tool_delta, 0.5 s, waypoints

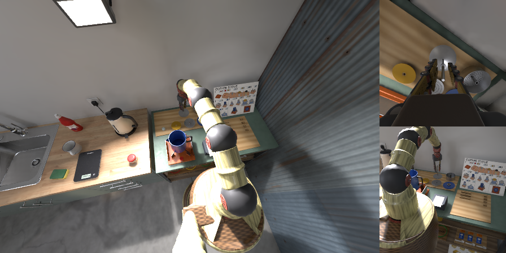R -56 953 754, 0 100 0, 67 0 74, 30. Base. Camera 1899, 0 87 50, 100 0 0

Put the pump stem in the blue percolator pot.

R500500501500500500470
